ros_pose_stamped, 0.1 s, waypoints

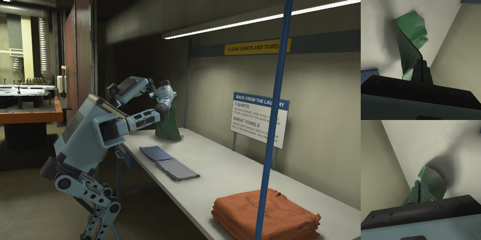R 631 -11 1104, 47 15 -87, -88 1 -48, 3. L 634 236 1104, 47 -21 -86, 88 0 48, 2. Base. Camera -311 -1723 1404, 50 84 -20, 86 -50 6
right_pose: {position: {x: 0.6311, y: -0.0113, z: 1.1035}, orientation: {x: -0.694, y: 0.673, z: -0.123, w: 0.225}}
right_gripper: {position: 0.0032}
left_pose: {position: {x: 0.6336, y: 0.2365, z: 1.1038}, orientation: {x: 0.699, y: 0.663, z: 0.104, w: 0.247}}
left_gripper: {position: 0.0022}
base: {forward: 0.0000, left: 0.0000, turn_left: 0.000}

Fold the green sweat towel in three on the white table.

right_pose: {position: {x: 0.6311, y: -0.0116, z: 1.1336}, orientation: {x: -0.696, y: 0.671, z: -0.124, w: 0.224}}
right_gripper: {position: 0.0060}
left_pose: {position: {x: 0.6335, y: 0.2366, z: 1.1339}, orientation: {x: 0.699, y: 0.665, z: 0.101, w: 0.243}}
left_gripper: {position: 0.0000}
base: {forward: -0.0001, left: -0.0002, turn_left: 0.000}
